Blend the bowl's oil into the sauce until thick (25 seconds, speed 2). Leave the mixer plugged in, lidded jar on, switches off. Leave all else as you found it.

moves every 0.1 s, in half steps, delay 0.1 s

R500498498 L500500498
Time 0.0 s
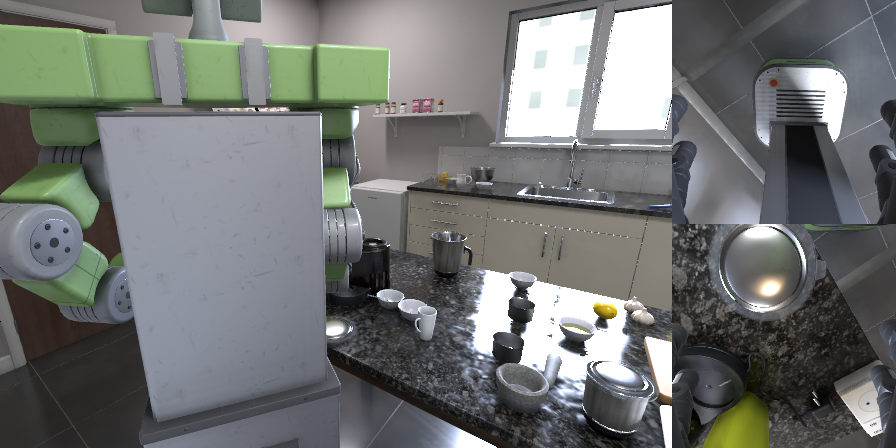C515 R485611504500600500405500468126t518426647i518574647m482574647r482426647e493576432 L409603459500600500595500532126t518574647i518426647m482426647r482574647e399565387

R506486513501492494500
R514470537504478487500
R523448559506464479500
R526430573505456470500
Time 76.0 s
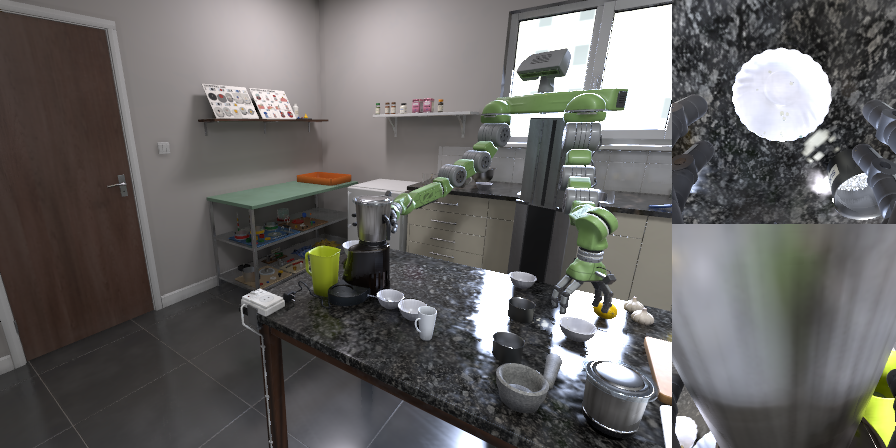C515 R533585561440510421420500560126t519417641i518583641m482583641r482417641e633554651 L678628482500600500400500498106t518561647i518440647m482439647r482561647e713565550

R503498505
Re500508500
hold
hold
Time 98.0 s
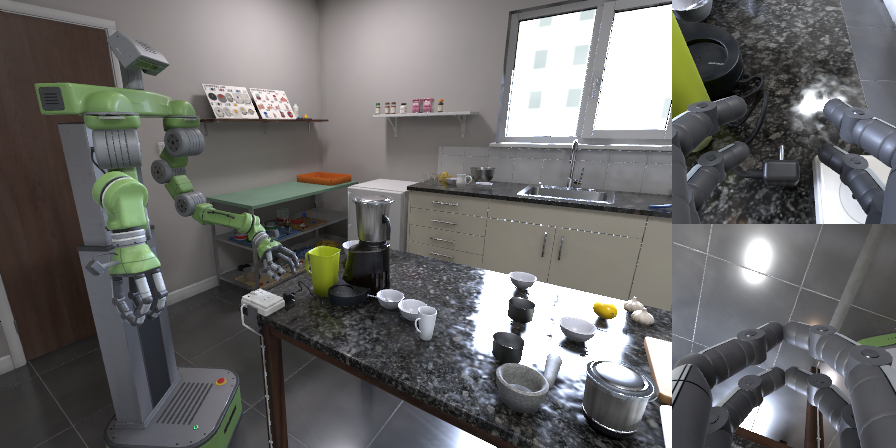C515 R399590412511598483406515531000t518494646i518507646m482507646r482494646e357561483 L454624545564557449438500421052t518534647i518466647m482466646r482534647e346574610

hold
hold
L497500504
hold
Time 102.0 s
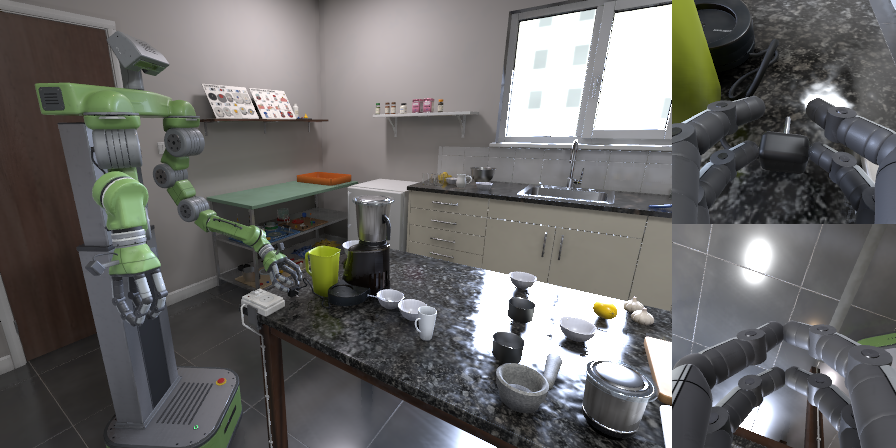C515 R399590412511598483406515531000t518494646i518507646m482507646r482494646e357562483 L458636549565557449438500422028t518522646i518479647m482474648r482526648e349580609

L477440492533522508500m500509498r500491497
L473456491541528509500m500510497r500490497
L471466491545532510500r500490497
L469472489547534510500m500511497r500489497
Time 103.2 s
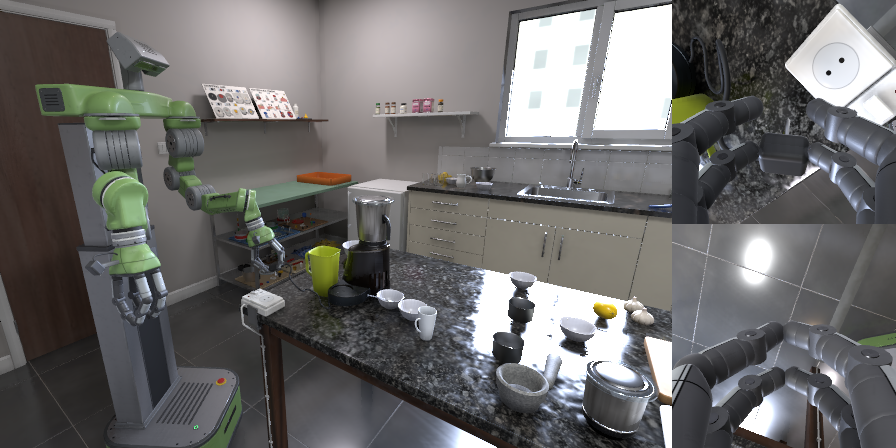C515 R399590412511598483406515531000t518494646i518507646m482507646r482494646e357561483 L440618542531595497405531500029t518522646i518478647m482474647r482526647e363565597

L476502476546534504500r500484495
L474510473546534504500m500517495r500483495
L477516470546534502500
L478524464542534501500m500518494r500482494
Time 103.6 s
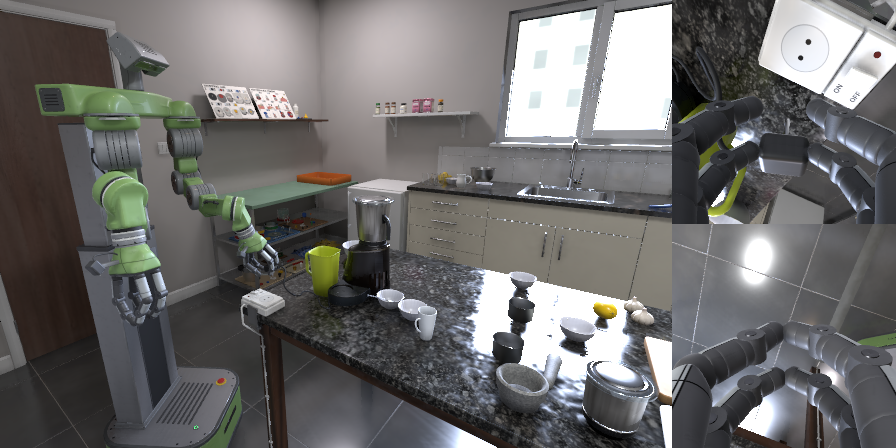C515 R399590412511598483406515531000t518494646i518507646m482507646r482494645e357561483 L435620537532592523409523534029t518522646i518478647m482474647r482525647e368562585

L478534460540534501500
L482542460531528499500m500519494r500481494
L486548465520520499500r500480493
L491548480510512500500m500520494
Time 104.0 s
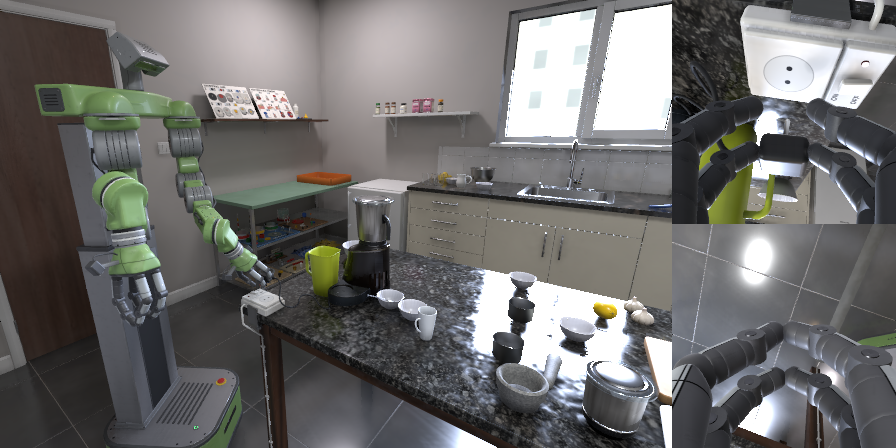C515 R399591412511598483406515531000t518494646i518507646m482507646r482494645e357561483 L432628528539583539420510559029t518522646i518478647m482475647r482525647e370562572

L497542495r500479493
L498524502m500521493
Lm500522493r500478493
L498500502r500478492
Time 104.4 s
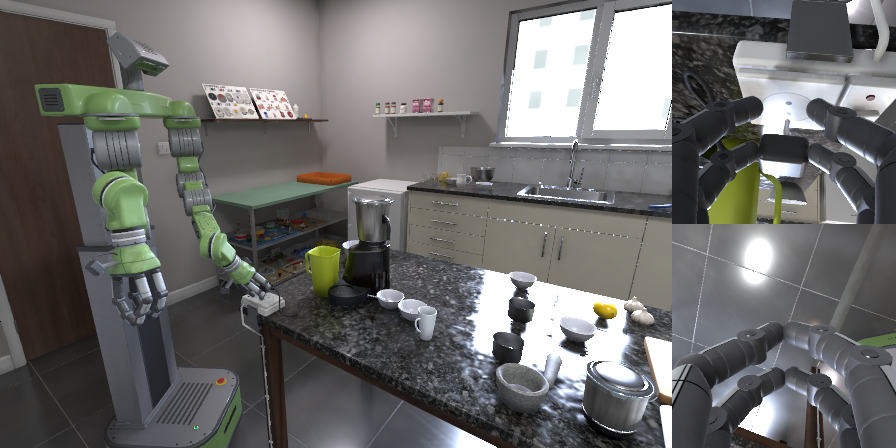C515 R399590412511598483406515531000t518494646i518507646m482507646r482494645e357561483 L431635527541582541422508562029t518522646i518478647m482475647r482525647e371564567

Rr500504499 Lm500523493r500477492
Lm500523492
L498498502498500500500m500524492r500476492
Ri500497498m500496498 L498498502493500503500
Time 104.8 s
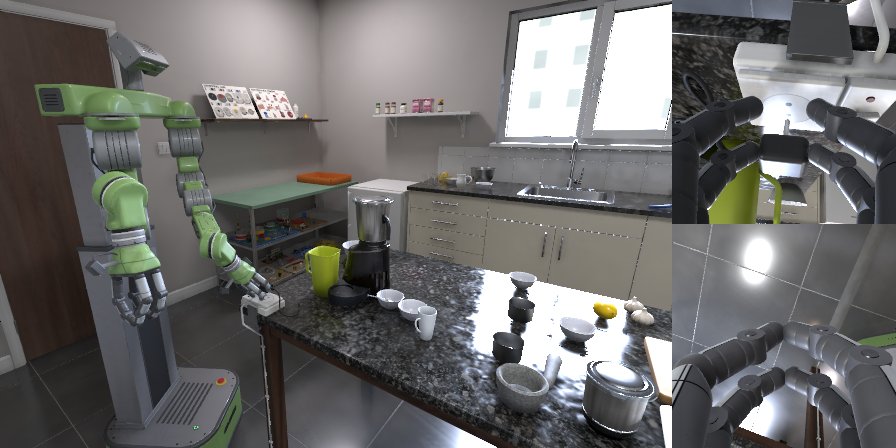C515 R399590412511598483406515531000t518494646i518507646m482507646r482494646e357561483 L431635527541582540422509562029t518522646i518478647m482475647r482525647e371564567

L498496502491502507500m500525492r500475491
L498496502489504506500m500525491
Ri500497499 L496498501489502506500m500526491r500474491
L496496501488502508500
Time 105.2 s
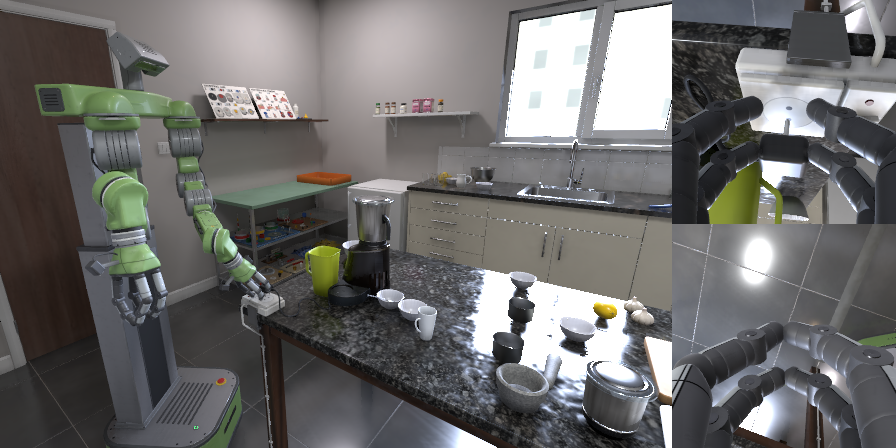C515 R399590412511598483406515531000t518494646i518507646m482507646r482494646e357561483 L431635526538586534422510562029t518522646i518478647m482475647r482525647e370564571

L498496500488502508500r500473490
L498502502m500527490
L498506502r500472490
L498506502m500528490
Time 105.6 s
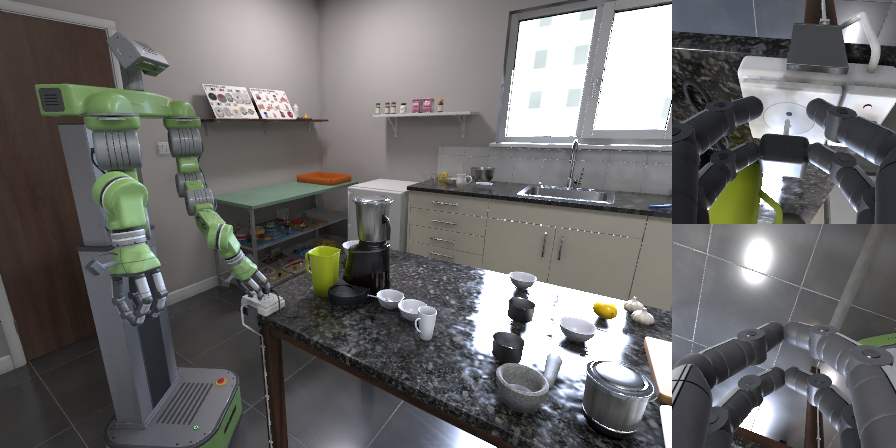C515 R399590412511598483406515531000t518494646i518507646m482507646r482494646e357561483 L431635526534590528422510562029t518522646i518478647m482475647r482525647e370565573

Lr500471489
hold
Ri500496499 Lm500529489
Lr500470488
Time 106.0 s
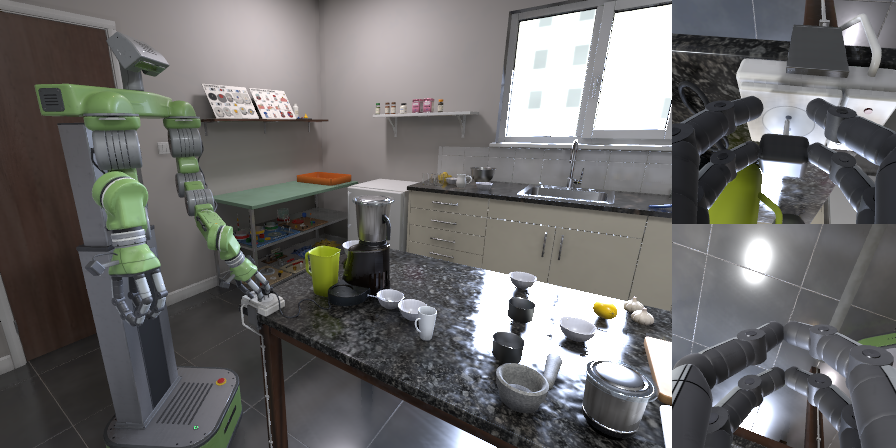C515 R399590412511598483406515531000t518494646i518507646m482507646r482494646e357561483 L431636526534590528422510562029t518522646i518478647m482475647r482525647e370565573

L497500504m500530489
Rm500497499 L497500504500502500500r500469488
Rr500503498 L499502504m500531488
L500504502r500468487
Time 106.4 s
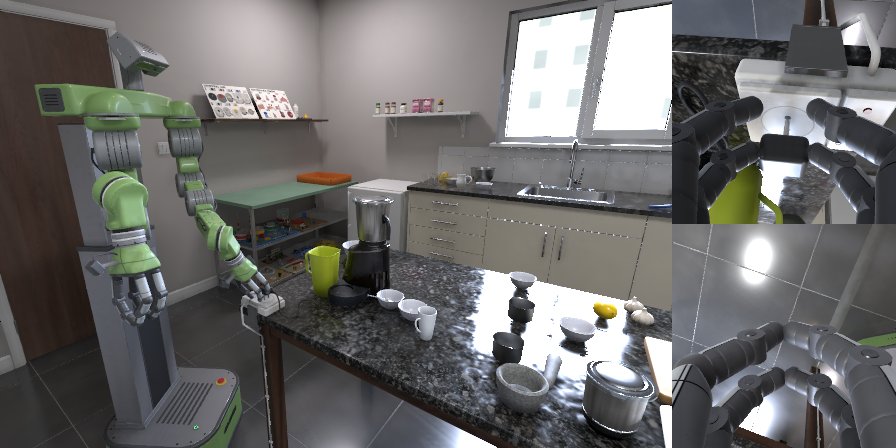C515 R399590412511598483406515531000t518494646i518507646m482507646r482494646e357561483 L431636526534590528423510563029t518522646i518478647m482475647r482525647e370565574

L498504502
Rr500503499 L498502502m500532488
L498502502m500532487r500467486
L498502502m500533487
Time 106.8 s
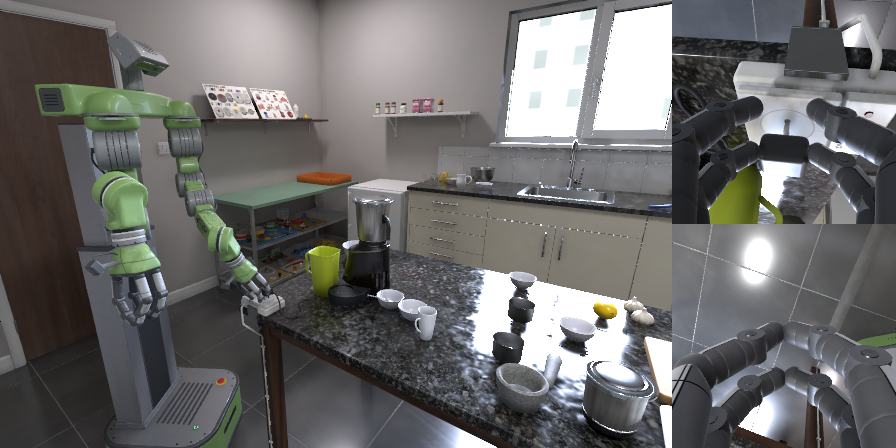C515 R399590412511598483406515531000t518494646i518507646m482507646r482494646e357561483 L431638526534590528423510563029t518522646i518478647m482475647r482525647e370566573

L498502502r500466486
Lm500533486
Lm500534486r500465485
hold
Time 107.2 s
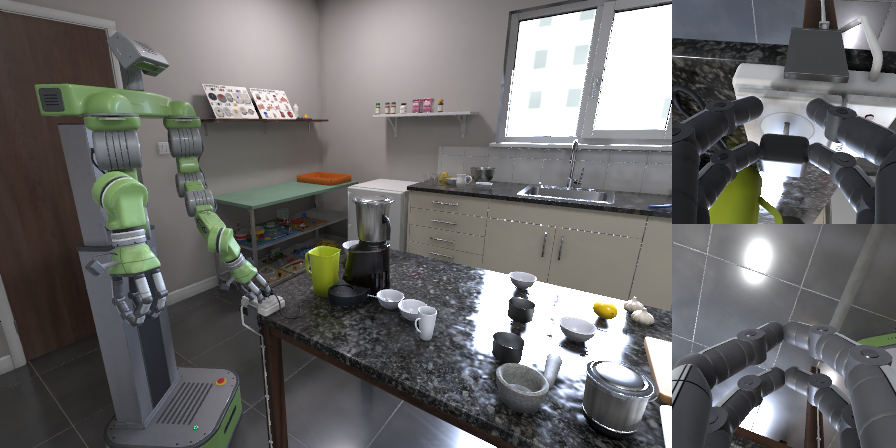C515 R399590412511598483406515531000t518494646i518507646m482507646r482494646e357561483 L431638526534590528423510563029t518522646i518478647m482475647r482525647e370566573

L500498502498500500500
Rm500496498 L499498504491502505500m500535485r500464484
L499498504486502512500
L499500504481502515500
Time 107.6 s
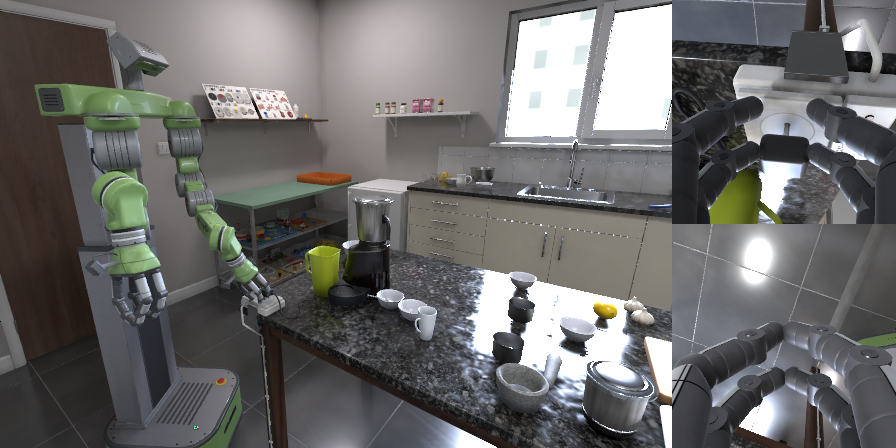C515 R399590412511598483406515531000t518494646i518507646m482507646r482494646e357561483 L431638526532592524423511563029t518522646i518478647m482475647r482525647e370566575

Rr500504499 L499504504479504517500m500536484r500463484
L499506504479504519500
L499506504479502517500t500504500i500496500m500533485r500466485
L499508504486502510500t500509501i500491500m500527488r500471487
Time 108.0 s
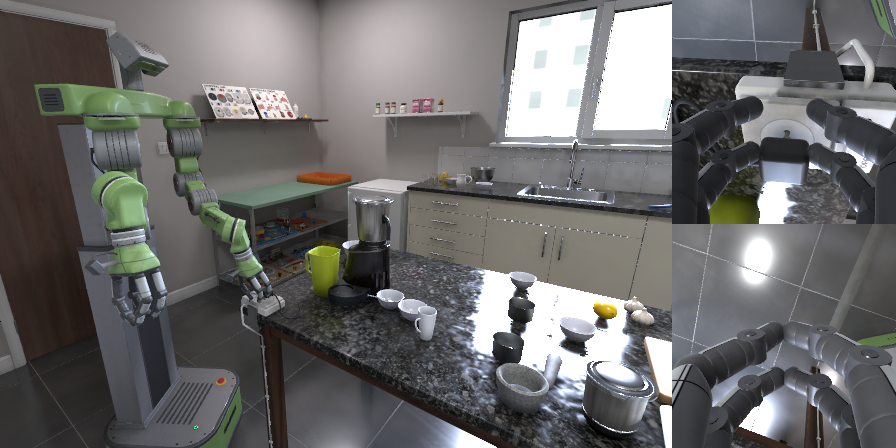C515 R399590412511598483406515531000t518494646i518507646m482507646r482494646e357561483 L431638526521597509423510563029t518523646i518478647m482475647r482525647e371566580

Lt500513500i500487500m500521490r500477489
Lm500519491r500479490
Lm500517492r500481491
L498500500498500502500m500516493r500483493
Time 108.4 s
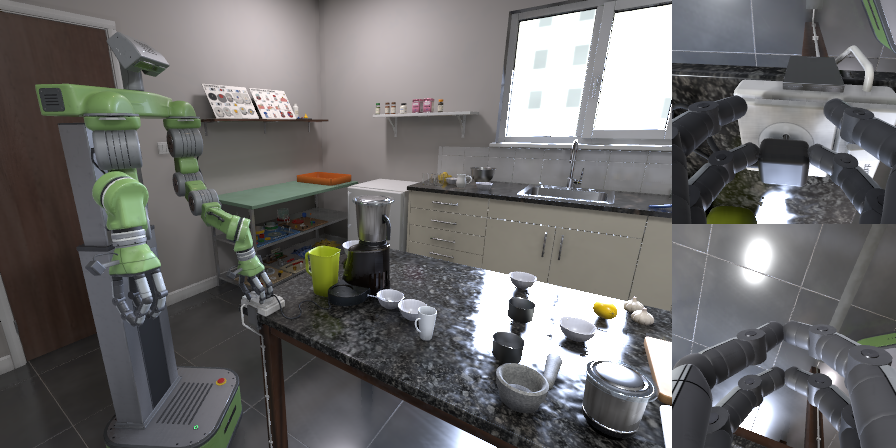C515 R399590412511598483406515531000t518494646i518507646m482507646r482494646e357561483 L431639526518598506423511563053t518535646i518466647m482475645r482525645e371567582

Lm500514494r500484494
Lm500512496r500486495
Lm500510497r500488496
Lm500508498r500490497
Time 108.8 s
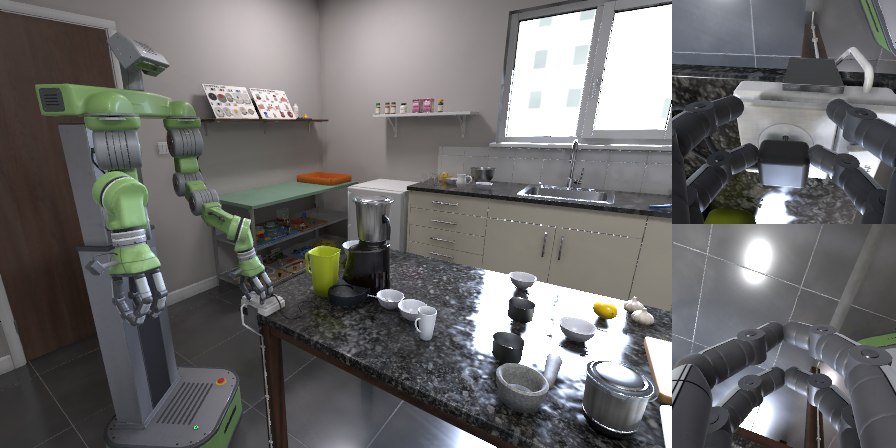C515 R399590412511598483406515531000t518494646i518507646m482507646r482494646e357561483 L431639526517598505423510563055t518536646i518465647m482474644r482526644e371567582

Lm500506499r500492498
Lm500504500r500493499
Rr500503498 Lm500503500r500495499
Lm500501500r500497500
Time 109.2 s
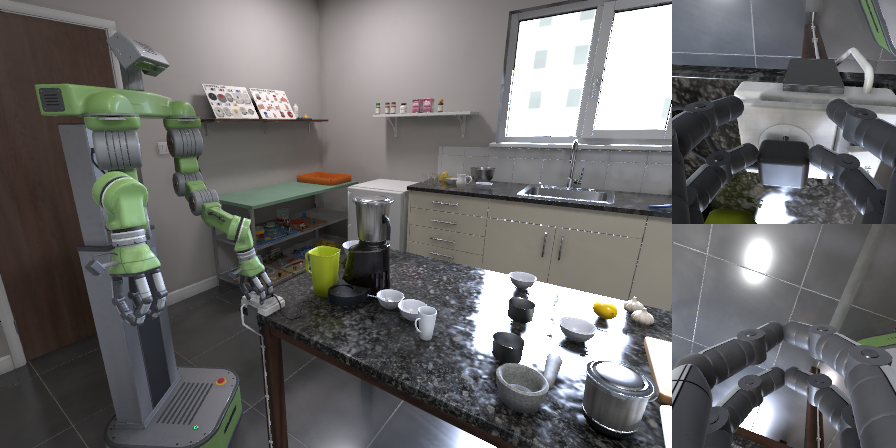C515 R399590412511598483406515531000t518494646i518507646m482507646r482494646e357561483 L431639526517598505423510563056t518536646i518464647m482474645r482526644e371567582

Lm500500501r500499500
R501500506500498500500m500497499 L498494502m500498501r500501501
R520506528502492500500 L498464502m500497501r500502501
R540514553502486502500 L501430506498498502500t500497500i500503500m500500501r500500501
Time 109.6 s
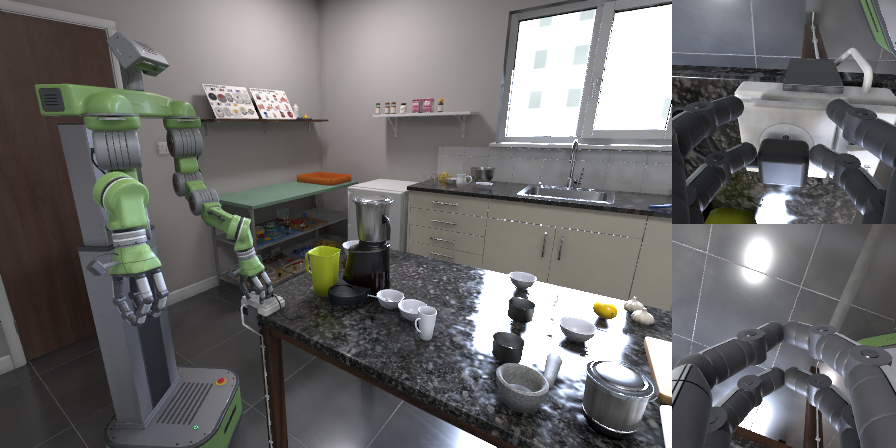C515 R400591413511598484406515529000t518494646i518507646m482507646r482494646e357561483 L430638526517598505423510563056t518536646i518464647m482472646r482527645e371567582

R554522576502478502500 L509414530490484509500t500492500i500509500m500499501r500501501
R562528592504474503500 L517414554483468517500t500488501i500512500r500502501
R562530600504472503500 L523424567476458522500t500488500i500512499m500499500e512472539
R560530601504470503500e501508520 L527434569472454522500t500496499i500507498m500509498r500491498e511490540
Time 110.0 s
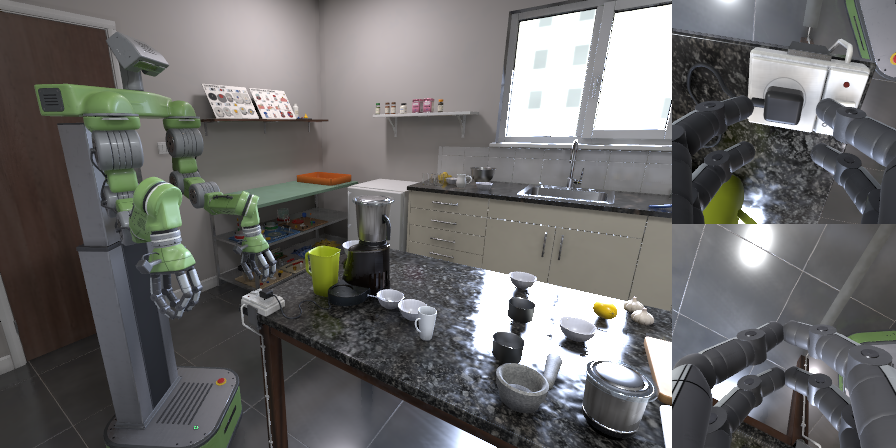C515 R414597433511599488401512511000t518494646i518507646m482507646r482494645e358565492 L434618535507600495411509544034t518525647i518475647m482471647r482529647e371559589

R555532605506468503500e503516533 L529444568472452522500t500485494i500524491m500530490r500470490
R551532608504470503500 L527450566472452522500t500498500i500502500m500504500r500496500
R544532611504470503500 L528456564470452521500t500501501m500498502r500502502
R540532612506468503500 L530462564468452521500t500505503m500490505r500510505
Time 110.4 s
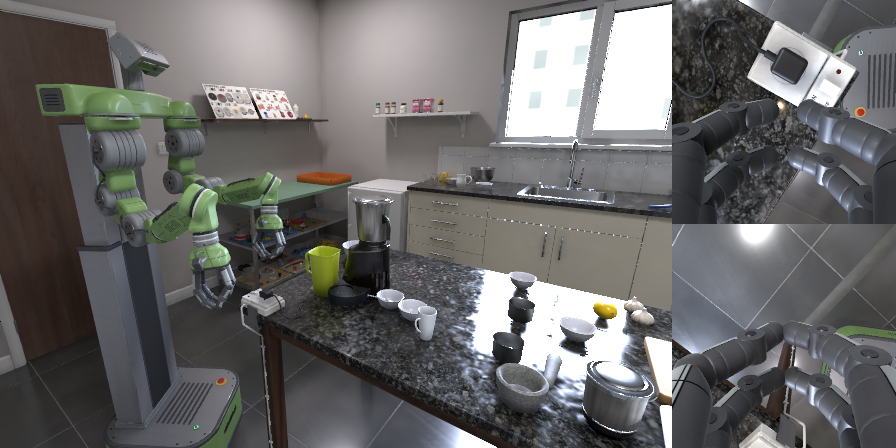C515 R425604453510599492401509490000t518494646i518507646m482507646r482494645e358568498 L439608547498597476401501513015t518517645i518487643m482486643r482514643e373557596

R534534613504468503500 L530470562468454519500i500495502
R529534615503468505500 L531476558469454517500
R523534617503466505500 L531484556467454517500
R519534617503466505500 L533488554467454515500
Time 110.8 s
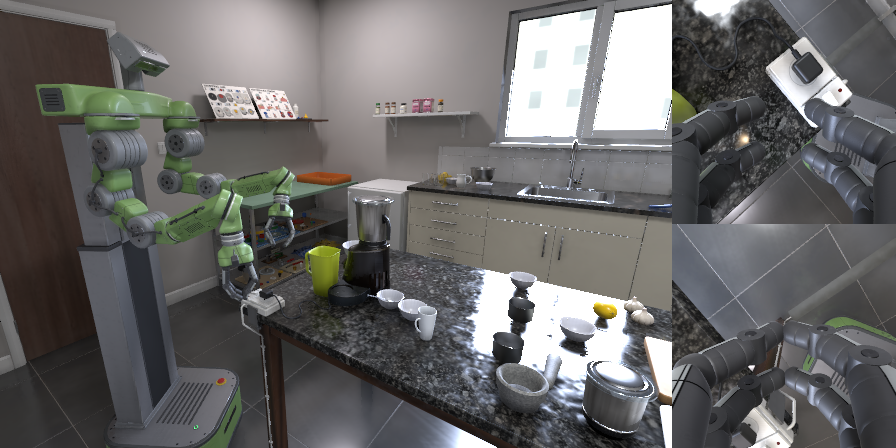C515 R432612478508600496406506466000t518494646i518507646m482507646r482494645e358571504 L447601559497588452403485479026t518521647i518479646m482479647r482521647e373554603

R513534616503468505500 L535494555467452513500
R507534617503468505500r500504499 L536500553467452513500
R502534618504466503500 L536508551465454512500
R498532617502466502500 L538512549466454510500
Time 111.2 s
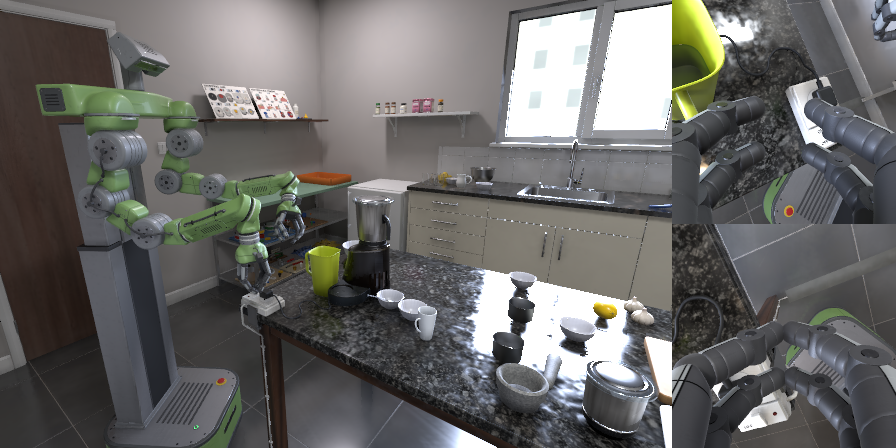C515 R435619504504600499417503444000t518494646i518507646m482507646r482494646e357573509 L455600570509573432419466453026t518521647i518479646m482479647r482521647e372556609

R492532616501468504500 L542518550466452508500
R488530607501470504500 L543524548466452508500
R487526591501474504500 L545530548464452508500
R488520569502480502500 L545536546464452506500
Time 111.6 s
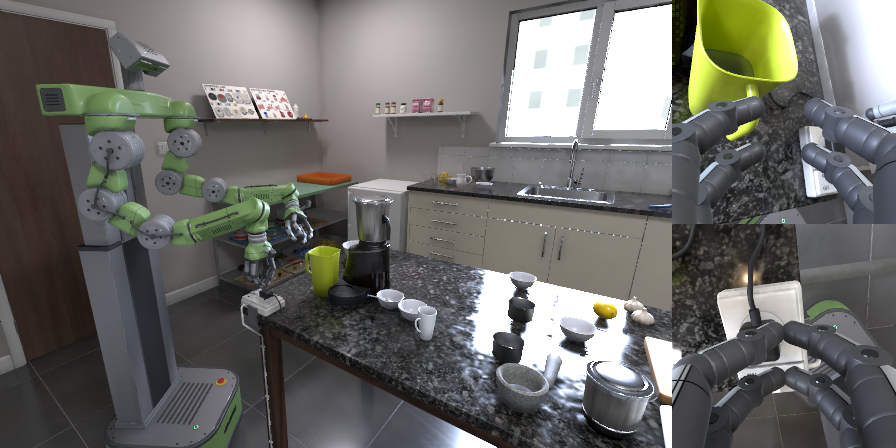C515 R434627529501600499433500426000t518494646i518507646m482507646r482494646e358576514 L466604580531554422442446439026t518521647i518479646m482479647r482521647e371560614

R491510539502488500500 L547544545465452504500
L550548543465452504500
R498498498502500500500 L551552543465454502500
L550554541467454503500
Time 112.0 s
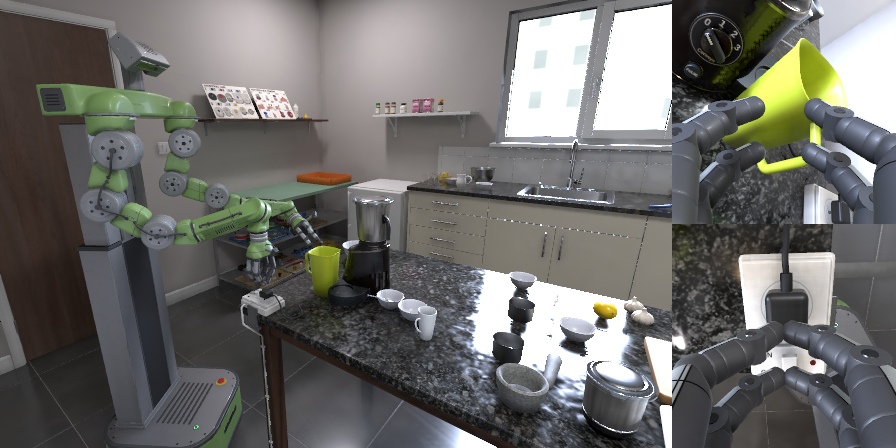C515 R432629536500600499439500421000t518494646i518507646m482507646r482494646e359577516 L478613591556535425467426441026t518521647i518479646m482479647r482521647e372567616

L543550536473460502500
R498500500 L532540528480470501500
L518522515488482500500
hold
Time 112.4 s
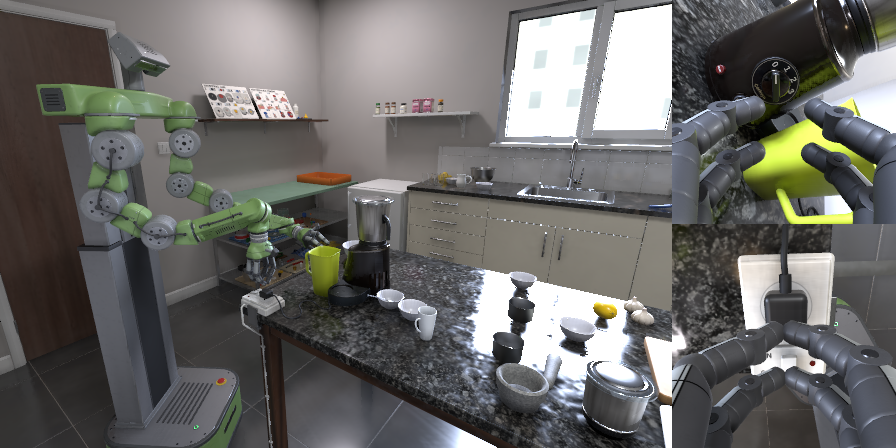C515 R433629536500600500439500421000t518494646i518507646m482507646r482494646e359577516 L487623599574522436482415450026t518521647i518479646m482479647r482521647e375573618

hold
L497498495
hold
hold
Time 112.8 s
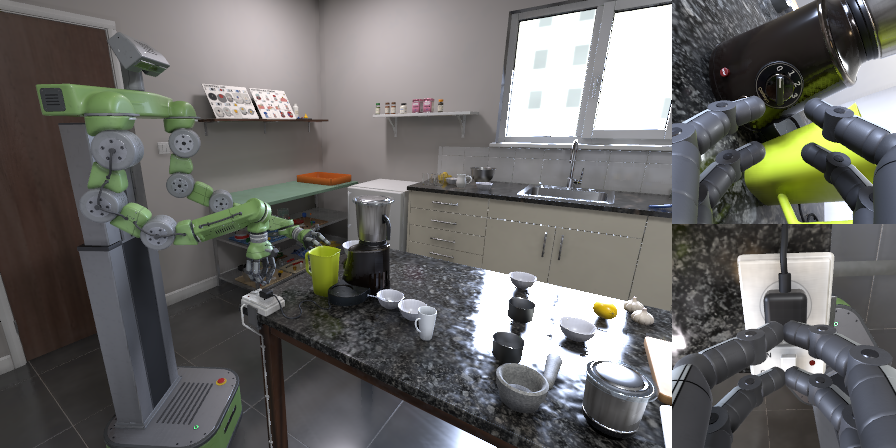C515 R432629536500600500439500421000t518494646i518507646m482507646r482494646e359577516 L487623599575522437483415450026t518521647i518479646m482479647r482521647e375574618

R500498498 L499498496
L499498494
hold
hold
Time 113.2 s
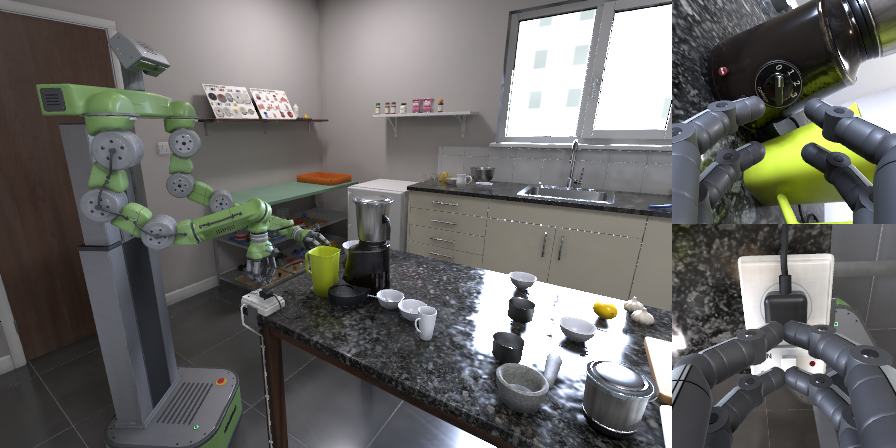C515 R433629536500600500438500421000t518494646i518507646m482507646r482494646e359576516 L488623598575522437483415450026t518521647i518479646m482479647r482521647e375574617

hold
R496512497
R497522495
R499522496
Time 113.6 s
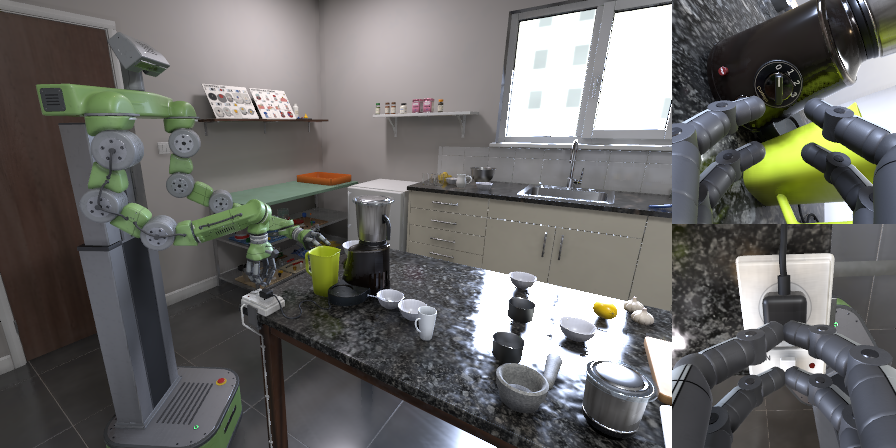C515 R432631536500600500438500421000t518494646i518507646m482507646r482494646e359577516 L488623598575522437483415450026t518521647i518479646m482479647r482521647e375574617

R498516498
R496516499
R498514500
R498518500i500497499
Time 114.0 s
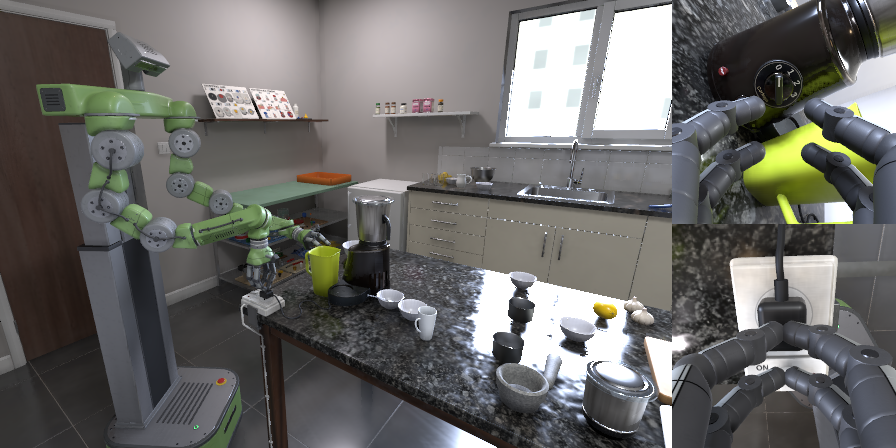C515 R433634535501600500438500421000t518493646i518506646m482507646r482494646e358579515 L488623598575522437483415450026t518521647i518479646m482479647r482521647e375574617

R496522499t500509496i500488495m500487494r500513494
R496528499t500523486i500469480m500468479r500532479
R496532499t500534475i500456462m500455461r500545461
R494534497t500534474i500454460m500454458r500546458
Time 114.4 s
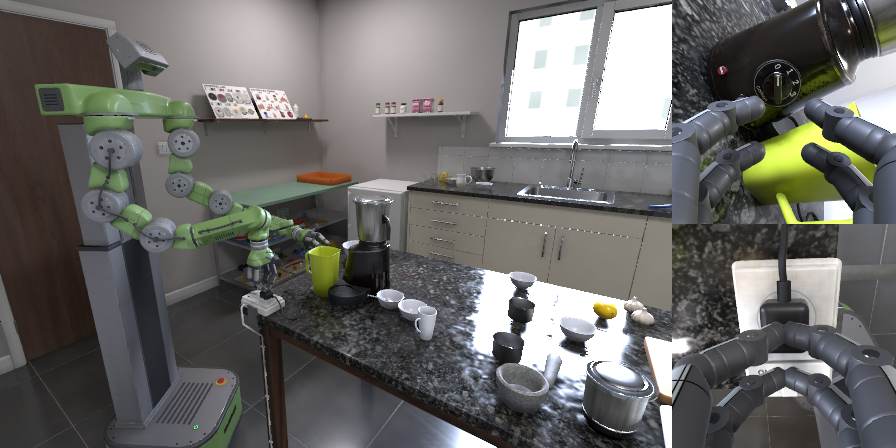C515 R433636536502600500438501421000t518496644i518505644m482505645r482496645e358579515 L487623598575522437483415450026t518521647i518479646m482479647r482521647e375574617

R492534497501500504500
R492534497t500533476i500454461m500454459
R492536497r500545459
hold
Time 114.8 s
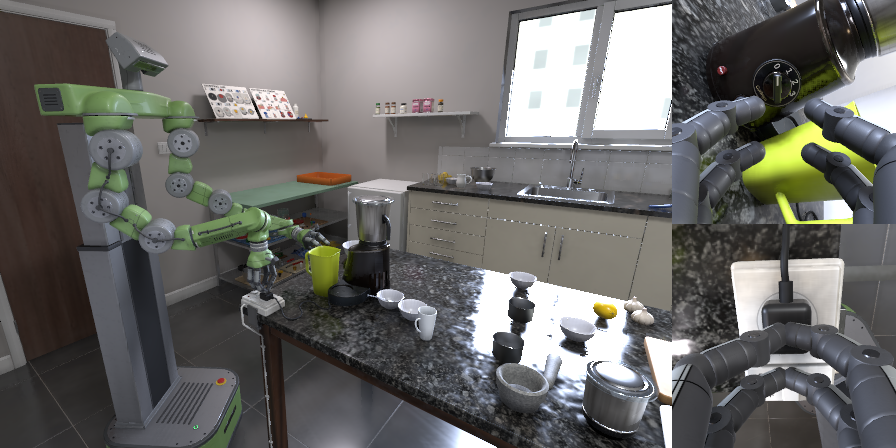C515 R433636536503600500438502421000t518497644i518506644m482505645r482496645e358580515 L487623598575521437483415450026t518521647i518479646m482479647r482521647e375574617

R494536497t500533476i500453461m500453459r500546459
hold
hold
R494510497
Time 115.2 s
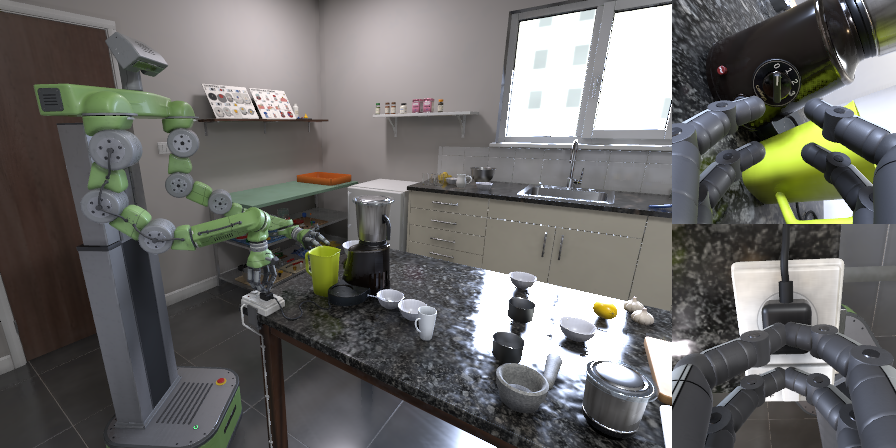C515 R433636536503600499438502422000t518497644i518506644m482505645r482496645e358580515 L487623598575521437483415450026t518521647i518479646m482479647r482521647e375574617

R490486500
R473476516
R456476531t500534475i500453459
R446490533
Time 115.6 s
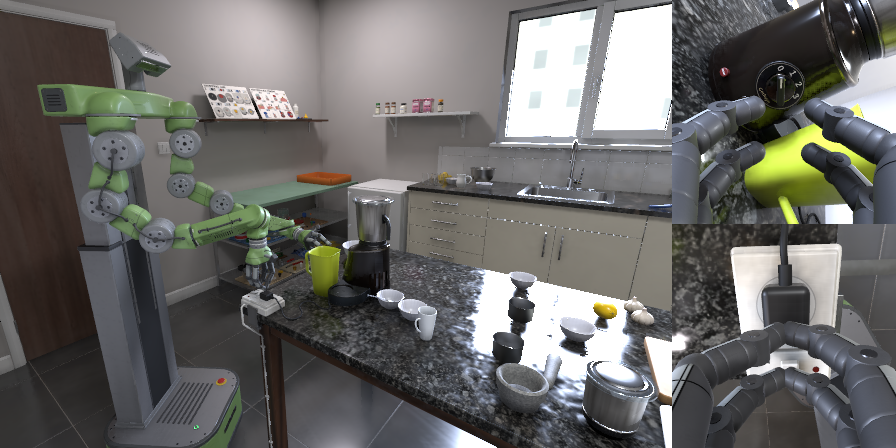C515 R430634538500600500438500421000t518496644i518505645m482505645r482496645e357579515 L488624598575522437483415450026t518521647i518479646m482479647r482521647e375574618

R450504530
R470522519
R491536507
R500532500
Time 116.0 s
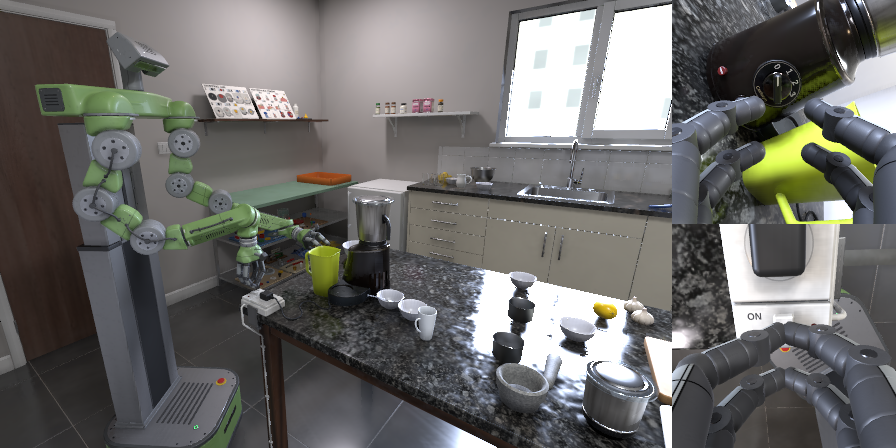C515 R421636544500600500438500421000t518496645i518505645m482505645r482496645e350580515 L487623598575522437483415450026t518521647i518479646m482479647r482521647e375574617

R500520500t500529480i500458467m500459467r500541467
R498512500t500524485i500465476m500465475r500534475
R494514497t500525484i500463474m500463473r500536473
R494514499t500534474i500454459m500454458r500545458
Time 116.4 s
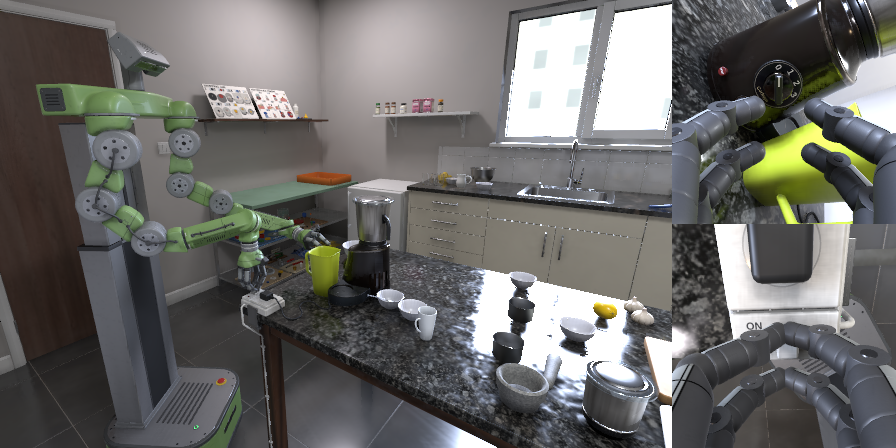C515 R422640544501600500438500421000t518496645i518505645m482505645r482496645e350581515 L488623598575522437483415450026t518521647i518479646m482479647r482521647e375574617

R498506500r500546458
R498494500
R496482499i500453459m500453458
R491474505
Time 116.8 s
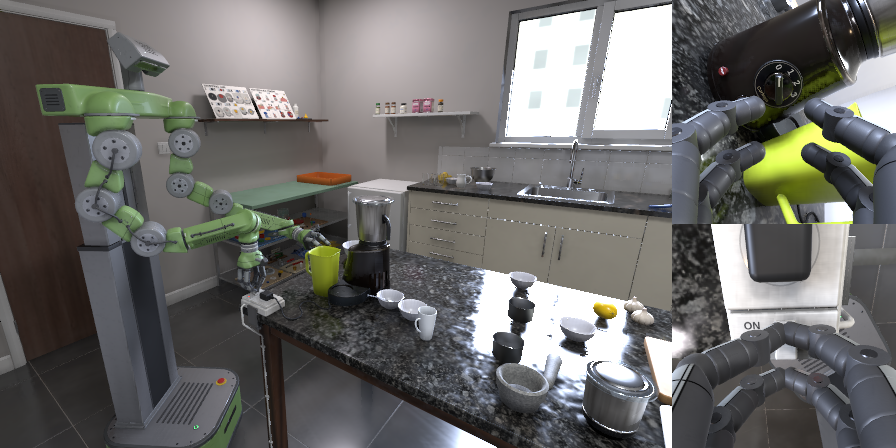C515 R422639544500600500438500421000t518496645i518505645m482505645r482496645e350582515 L488624598575522437483415450026t518521647i518479646m482479647r482521647e375574617

R482474509
R480484513
R482490511
R489496506
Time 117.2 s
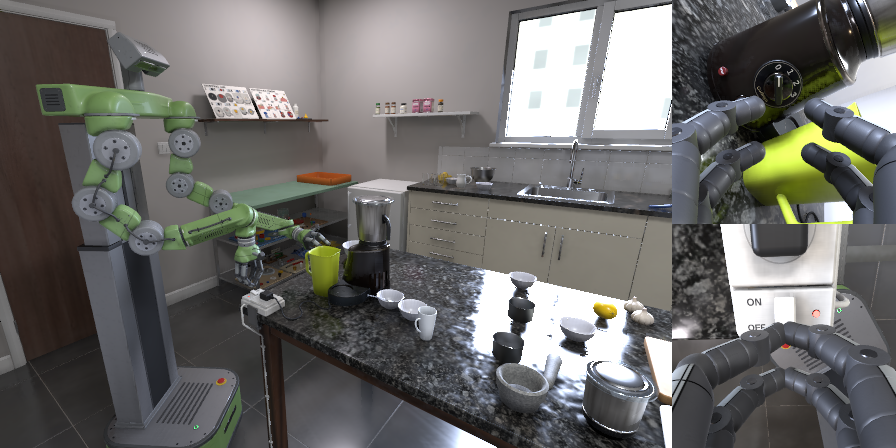C515 R419635546500600500438500421000t518496645i518505645m482505645r482496645e349580514 L488623598575522437483415450026t518521647i518479646m482479647r482521647e375574617

hold
Rt500529480i500459467m500459467r500541467
Rt500524485i500465476m500466475r500534475
Rt500517489i500473483m500474483r500526483 L503500496
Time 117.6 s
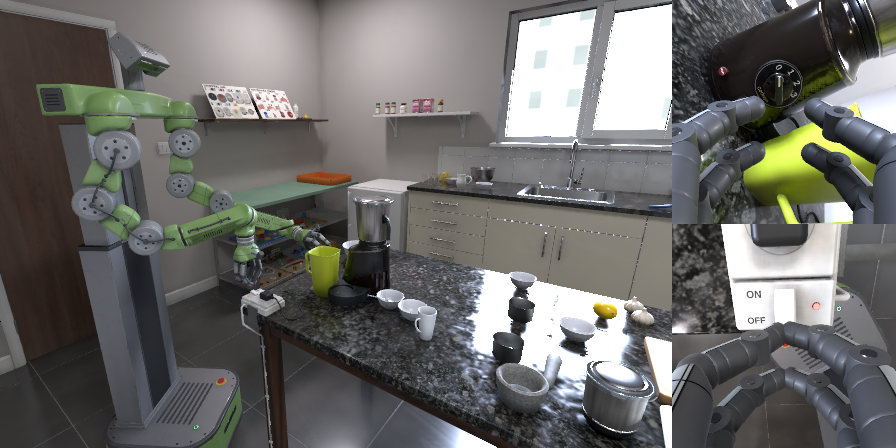C515 R418635547500600500438500421000t518496645i518505645m482505645r482496645e348580514 L488623598575522437483415450026t518521647i518479646m482479647r482521647e375574617

Rt500511494i500482491m500483490r500517490 L522506479
Rt500504498i500492497m500492496r500507496 L543514463
Rt500500499i500499500m500499499r500501499 L554518454502498500500
Rt500500499i500499499r500501499 L554520454
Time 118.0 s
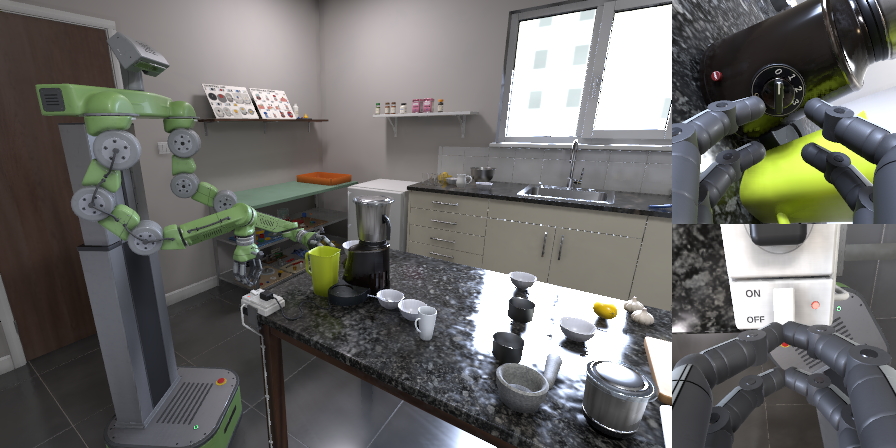C515 R418635547500600500438500421000t518494646i518505646m482506646r482495645e348580514 L494626593575522437483415450026t518521647i518479646m482479647r482521647e380575617

R498500500i500499499 L543514463
L531510473
L526508478
Re502498500 L524506480e529504495
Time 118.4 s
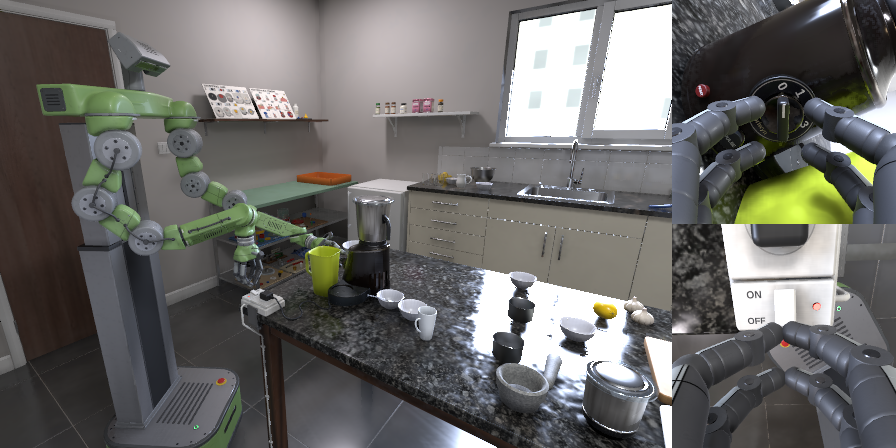C515 R418635547500600500438500421000t518493645i518506646m482507646r482494645e348580514 L504629585575522438483415450026t518521647i518479646m482479647r482521647e391574615

Rt500498501i500502502m500502501r500498501e502496500 L514504488e517508497
L503500494
Ri500501501m500501501
Rt501500500m500499500r500500501 Lt500497500i500502500m500503500r500497500
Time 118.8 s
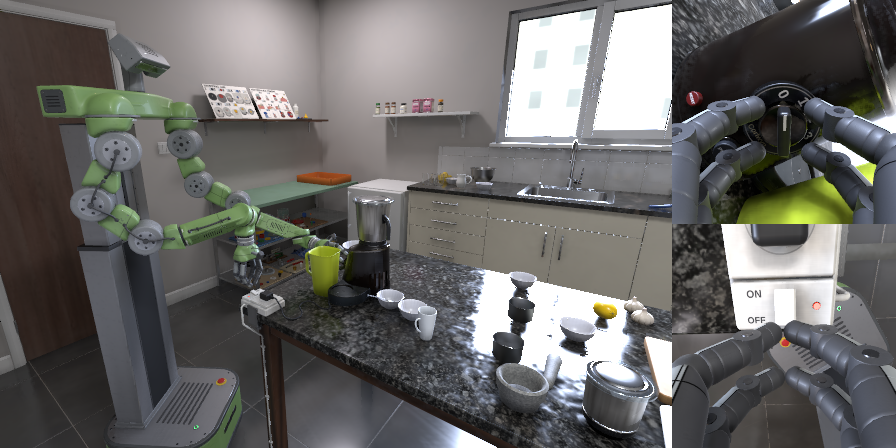C515 R418635547500600500438500421001t518491646i518508647m482508647r482492646e348580514 L507630583575522438483415450026t518521647i518479646m482479647r482521647e394575615

Rt500501500i500498499r500501500 Lt500495500i500505500m500506500r500494500
Rt500502500m500498500r500502500
Rt500511494i500481489m500483490r500518490 Lt500495500i500505500m500506500r500494500
Rt500524484i500463473m500465474r500535474 Lt500495500i500505500m500506500r500494500
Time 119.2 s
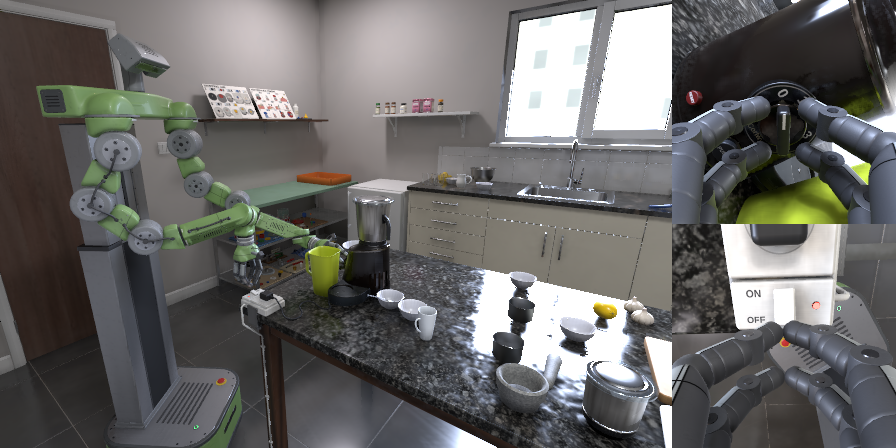C515 R418635547500600500438500421000t518493646i518507647m482507647r482493647e348580514 L506630583575522438483415450017t518516646i518483647m482484647r482516647e394575614

Rt500527480i500460467m500461467r500539467 Lt500495500i500505500m500506500r500494500
Rt500520486i500468477m500469478r500531477 Lt500495500i500501500m500503500r500494500
Rt500513492i500477485m500478486r500522486 Lt500495500i500500499m500501499r500499499
Rt500506496i500486492m500487493r500513492 Lt500496498i500508497m500510496r500491496
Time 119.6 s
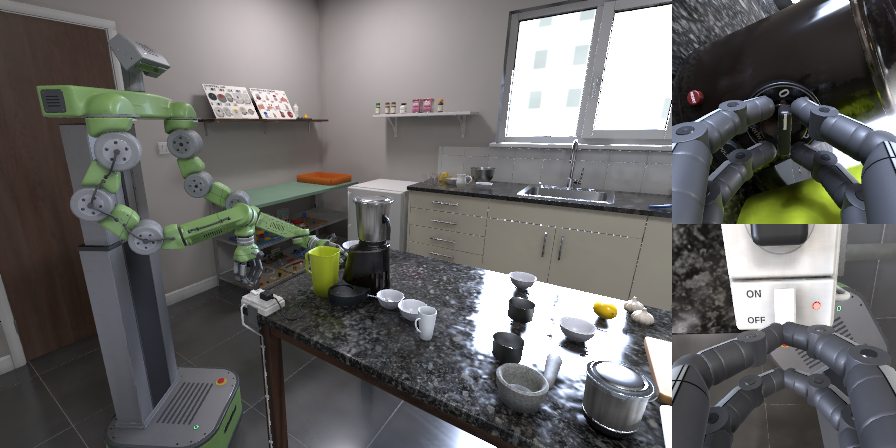C515 R418635547500600500438500421000t518495644i518504645m482505644r482495644e348580514 L506630583575522438483415450010t518511647i518485647m482487648r482512648e394575615

Rt500499499i500496498m500497498r500503498 Lt500488494i500521491m500522490r500480490
Rt500496501i500501501m500502500r500498500 Lt500482489i500530485m500531483r500471484
Ri500502501m500502500 Lt500485492i500525488m500526487r500475487
Lt500484492i500526487m500527486r500474486
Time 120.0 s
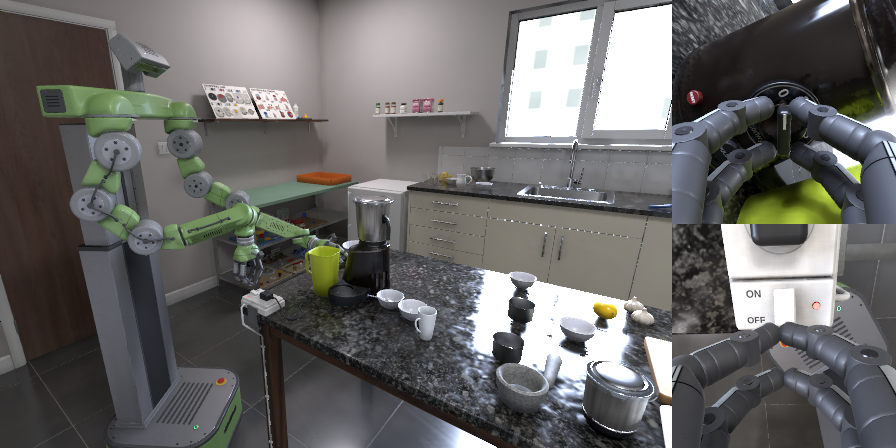C515 R418635547500600500438500421000t518490645i518505645m482507645r482493645e348580514 L506630583575522438483415449009t519510646i518485647m482487647r482512647e394575615

Rt500507497i500491495m500492495r500509495 Lt500483491i500529485m500530483r500471484
Rt500521488i500471480m500472481r500528481 Lt500481490i500532483m500533481r500468482
Rt500532477i500459463m500459464r500541464 Lt500480489i500534481m500534480r500467480
Rt500526482i500465471m500465473r500535472
